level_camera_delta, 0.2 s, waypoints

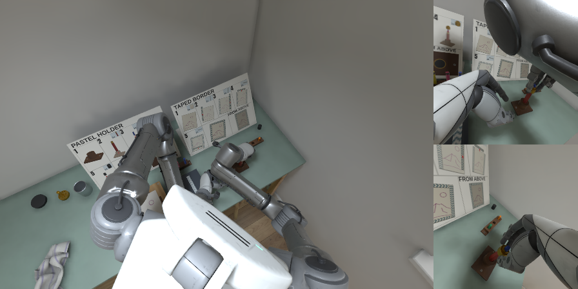R 118 1027 482, 0 100 0, 77 0 64, 25, tips 15 29 134, 26 70 135, 7 69 135, -12 47 60. L 29 1027 381, 70 64 31, 41 0 -91, 13, tips 15 -30 134, 17 -71 136, 7 -47 80, -11 -43 71. Base. Camera 1139, 0 88 47, 100 0 0

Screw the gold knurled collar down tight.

R501500500500469500507t500498500i500502500m500505500r500499506 L500500500500500500499t500500500i500500500m500501499r500500500 B500500500
